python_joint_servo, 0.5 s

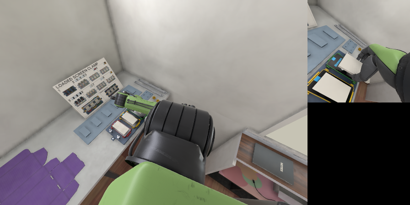R joints -2 36 100 -104 100, 370 -464 128, 0 0 -100, -18 -98 0, 50, tips 15 14 124, 24 79 125, 6 79 125, -10 43 56. Torso joints 849. Base. Head -68 53. Camera 79 -68 796, 22 -56 -79, -93 -37 0
arm.servo_j([-0.040, 0.636, 1.747, -1.824, 1.740])
arm.gripper.move(0.050)
arm.move_thumb(0.015, 0.014, 0.124)
arm.move_index(0.024, 0.079, 0.125)
arm.move_middle(0.006, 0.079, 0.125)
arm.move_ring(-0.010, 0.043, 0.056)
torso.move(0.849)
base.move(0.000, 0.000, 0.000)
head.move(-1.191, 0.918)

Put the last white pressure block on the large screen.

arm.servo_j([-0.040, 0.637, 1.751, -1.821, 1.734])
arm.gripper.move(0.035)
arm.move_thumb(0.016, 0.027, 0.123)
arm.move_index(0.023, 0.074, 0.125)
arm.move_middle(0.006, 0.072, 0.124)
base.move(0.048, -0.002, -0.075)
head.move(-1.188, 0.918)
